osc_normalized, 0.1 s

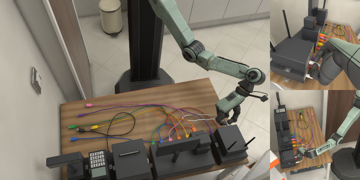R 726 294 86, 47 3 -88, 8 -100 0, 0, tips 23 44 128, 24 67 132, 8 54 76, -14 52 68. Base. Camera 1149 -178 1108, -55 4 -84, 9 100 -2

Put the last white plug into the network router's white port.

[0.014, 0.000, 0.000, 0.000, 0.000, 0.000, 1.00, 0.000, 0.000, 0.000, 0.000, 0.000, 0.000, 0.000, 0.000, 0.000, 0.000, 0.000, 0.000, 0.000, 0.000, 0.000]
